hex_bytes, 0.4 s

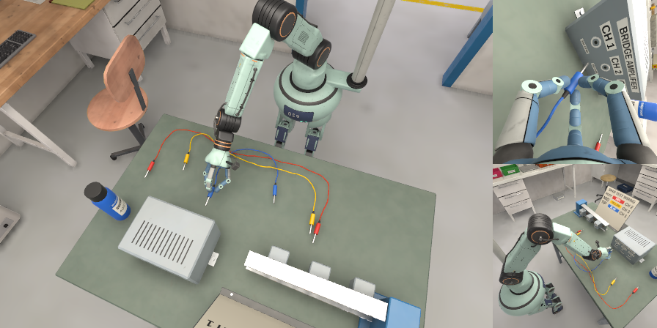R -186 926 429, -29 61 -74, -91 -41 2, 16, tips 0 -17 145, 13 7 145, -14 9 145. Base. Camera 1005, -6 87 49, 100 7 0

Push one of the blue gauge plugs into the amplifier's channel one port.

96C7EE9517E67FB825E4F8008008007EF7FF7FE7F27F6808800800800
